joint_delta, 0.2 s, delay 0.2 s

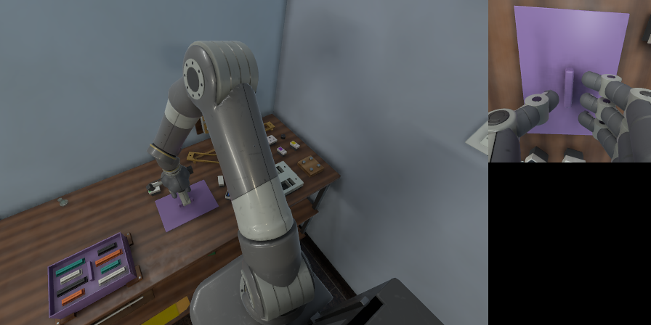R joints 13 36 24 116 -36 37 23, 538 58 68, 1 0 -100, 100 -6 1, 27, tips 0 -26 176, 30 24 178, 0 24 178, -30 24 178. Torso joints 818. Base. Camera 5 114 843, 54 -36 -76, -55 -83 0

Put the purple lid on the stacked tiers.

R497502497501498495505501t500499500i500500500m500500500r500500500 B500500500
